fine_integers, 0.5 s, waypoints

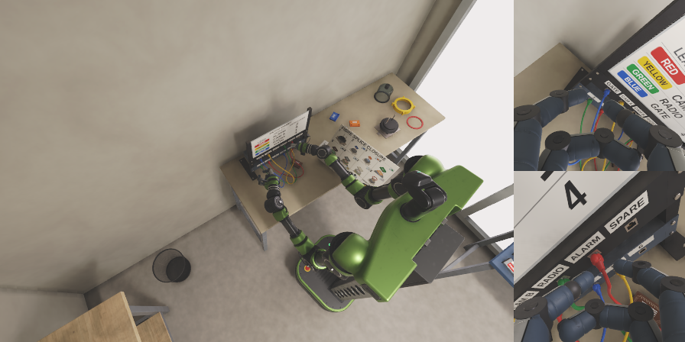R 714 -232 1032, 71 -14 -69, -55 -73 -41, 0, tips 0 -14 145, 12 23 146, -12 -22 98. L 661 95 1151, 81 -21 -55, 14 -83 53, 0, tips 0 13 146, 12 -21 146, -12 22 97. Base. Camera 146 537 2552, 35 -27 -89, -68 -73 -5
71373,-23172,103151,-25346,10712,-11501,0,0,-1426,14516,1151,2335,14640,-1152,-2168,9765,66056,9456,115123,23780,5270,11730,0,0,1284,14566,1152,-2129,14638,-1151,2159,9720,0,0,0

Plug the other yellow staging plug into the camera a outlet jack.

72110,-23350,101567,-25342,10711,-11498,20,0,-1434,14513,1151,2310,14557,-1152,-2201,9676,66085,9456,115106,23781,5269,11730,0,0,1266,14563,1152,-2181,14617,-1152,2156,9696,33,-7,3
